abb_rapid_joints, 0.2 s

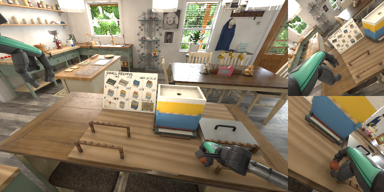R joints 35 65 -64 120 25 -59 64, 428 -218 964, 1 0 -100, 100 1 1, 29, tips 15 26 124, 23 70 125, 6 70 125, -10 40 58, -21 40 53. L joints 27 75 19 118 81 -104 23, 369 391 1350, 0 0 -100, -100 0 0, 27, tips 15 -26 124, 23 -67 126, 6 -68 125, -10 -40 66, -21 -39 60. Torso joints 422. Base. Head 9 32. Camera 91 14 1503, 83 14 -53, 16 -99 0
T_ROB_R: MoveAbsJ [35.3,64.6,-63.7,119.7,25.2,-59.0,64.4], vmax, fine, tool0;
T_ROB_R: g_MoveTo 29.2;
T_ROB_R: Set_thumb [15.1,25.6,123.8];
T_ROB_R: Set_index [23.4,69.7,124.9];
T_ROB_R: Set_middle [6.2,69.9,124.7];
T_ROB_R: Set_ring [-9.5,40.0,58.4];
T_ROB_R: Set_little [-21.3,39.9,53.1];
T_ROB_L: MoveAbsJ [27.1,75.1,18.9,118.5,80.6,-103.9,23.2], vmax, fine, tool0;
T_ROB_L: g_MoveTo 26.5;
T_ROB_L: Set_thumb [14.8,-26.0,124.4];
T_ROB_L: Set_index [23.4,-67.4,125.5];
T_ROB_L: Set_middle [6.2,-67.7,125.3];
T_ROB_L: Set_ring [-9.7,-39.9,66.1];
T_ROB_L: Set_little [-21.0,-38.8,59.7];
Set_torso [421.7];
Set_base [0.0,0.0,0.0];
Set_head [9.2,31.9];

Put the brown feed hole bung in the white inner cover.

T_ROB_R: MoveAbsJ [39.6,64.6,-62.7,121.3,30.3,-62.8,62.2], vmax, fine, tool0;
T_ROB_R: g_MoveTo 14.8;
T_ROB_R: Set_thumb [15.8,33.8,122.0];
T_ROB_R: Set_index [23.5,65.4,123.7];
T_ROB_R: Set_middle [6.2,66.8,123.6];
T_ROB_R: Set_ring [-9.6,40.9,57.5];
T_ROB_R: Set_little [-21.2,40.8,52.2];
T_ROB_L: MoveAbsJ [27.2,75.2,18.8,118.4,80.6,-103.8,23.2], vmax, fine, tool0;
T_ROB_L: g_MoveTo 26.4;
T_ROB_L: Set_index [23.4,-67.5,124.9];
T_ROB_L: Set_middle [6.1,-68.0,125.7];
T_ROB_L: Set_ring [-9.8,-39.9,65.6];
T_ROB_L: Set_little [-20.7,-38.7,59.8];
Set_base [0.2,0.2,0.0];
